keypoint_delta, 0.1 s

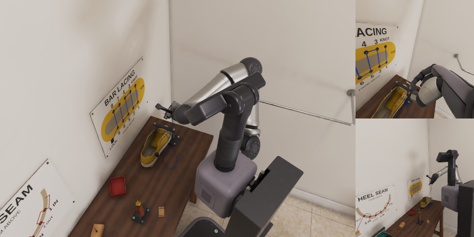R -48 763 742, -54 82 20, 34 -1 94, 0, tips 15 33 91, 16 43 93, 6 38 53, -9 36 47. Base. Camera 1098, 0 73 69, 100 0 0

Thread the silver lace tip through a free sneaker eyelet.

R496506501550529456543530458t502513492i503487490m500500500r500500500 B500500500
